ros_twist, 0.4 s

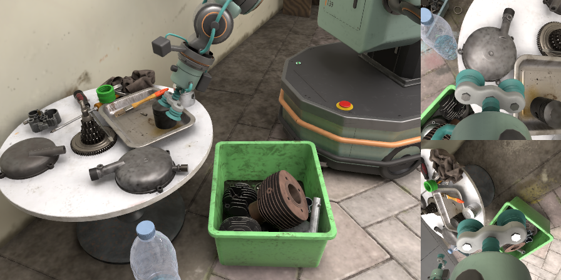R 457 -124 575, 45 15 -88, -79 -39 -47, 40. L 704 320 465, 54 6 -84, 16 -99 4, 40. Camera 760 931 853, -17 -77 -61, -96 26 -6

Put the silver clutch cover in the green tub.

right_twist: {linear: {x: 0.000, y: 0.000, z: 0.000}, angular: {x: 0.00, y: 0.00, z: 0.00}}
right_gripper: {position: 0.040}
left_twist: {linear: {x: 0.025, y: -0.003, z: -0.006}, angular: {x: 0.07, y: -0.04, z: -0.10}}
left_gripper: {position: 0.040}
